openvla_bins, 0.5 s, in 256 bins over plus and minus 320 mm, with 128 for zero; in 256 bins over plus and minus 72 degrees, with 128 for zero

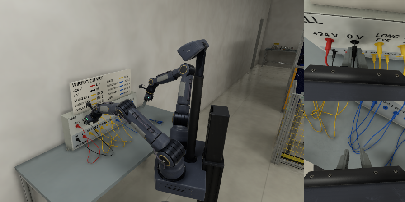R -71 40 1633, -39 85 35, 7 -36 93, 26. L -480 162 1458, -60 49 63, 58 -28 76, 11. Base. Camera 890, 2 -93 -37

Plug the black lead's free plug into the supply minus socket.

128 128 128 128 128 128 61 123 126 131 129 127 129 0 128 128 128
